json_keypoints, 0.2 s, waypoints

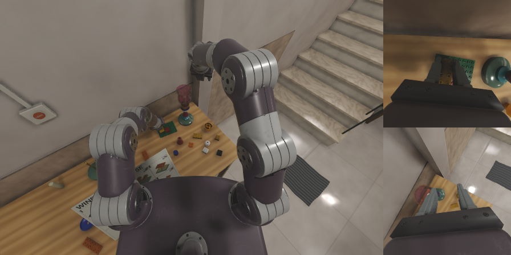R 617 -79 422, 52 -17 -84, -29 -96 1, 48. L 582 205 47, 46 3 -89, 39 -90 17, 30. Base. Camera 13 -1 913, 53 -2 -85, -3 -100 0
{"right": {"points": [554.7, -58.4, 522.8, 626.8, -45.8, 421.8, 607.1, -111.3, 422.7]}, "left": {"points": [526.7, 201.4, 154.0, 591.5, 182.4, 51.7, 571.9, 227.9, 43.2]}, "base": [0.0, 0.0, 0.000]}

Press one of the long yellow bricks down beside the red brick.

{"right": {"points": [553.9, -58.9, 523.0, 626.2, -45.2, 422.2, 607.0, -110.8, 422.7]}, "left": {"points": [523.7, 199.3, 146.6, 586.4, 186.6, 43.4, 571.6, 221.2, 37.2]}, "base": [0.3, 0.3, -0.001]}
